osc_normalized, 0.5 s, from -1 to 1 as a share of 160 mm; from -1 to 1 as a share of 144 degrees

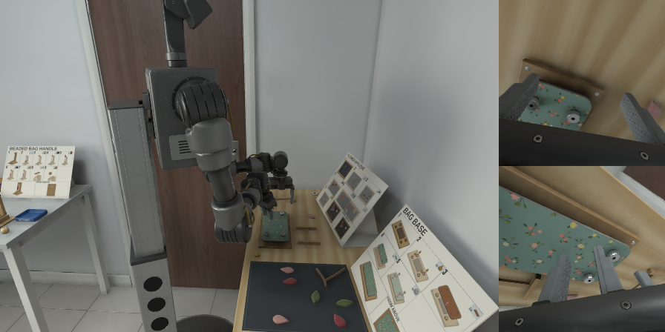R 385 71 66, 31 23 -92, -36 93 11, 30. L 488 164 67, -2 -5 -100, 96 -27 -1, 102. Base. Camera -65 -976 714, 31 89 -34, 94 -34 -2

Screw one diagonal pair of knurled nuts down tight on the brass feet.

[0.033, -0.248, 0.003, 0.013, 0.077, -0.183, 0.41, -0.179, -0.073, 0.003, 0.010, 0.002, 0.119, -0.71, 0.000, 0.000, 0.000]
